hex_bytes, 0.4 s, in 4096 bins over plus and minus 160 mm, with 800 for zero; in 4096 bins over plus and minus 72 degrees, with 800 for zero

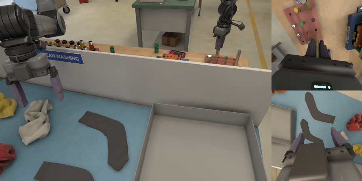R -300 342 376, 4 97 -24, -99 0 -16, 94. L 431 565 964, 1 100 0, -71 1 -71, 17. Base. Camera 727, -6 66 75, 100 9 0

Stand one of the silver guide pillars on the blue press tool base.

8008008008008008000003CCA147CA802803745FFF800800800
